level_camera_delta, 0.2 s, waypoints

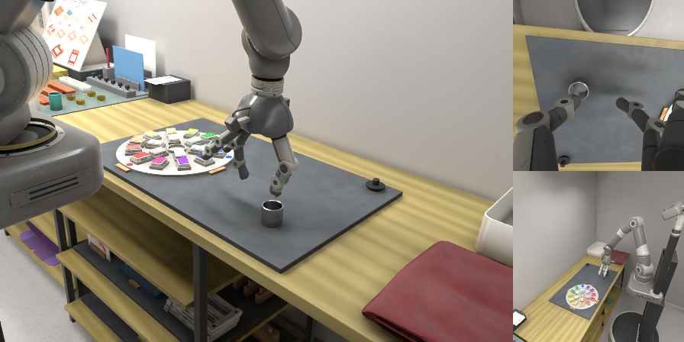R 23 393 838, -3 100 6, -74 -6 67, 62, tips 0 -44 176, 30 125 157, 0 42 178, -30 124 157. Base. Camera 492, 2 41 91, 100 -4 0

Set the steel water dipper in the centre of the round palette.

R520505480498500501500t500499500i500500500m500499501r500501500 B500500500
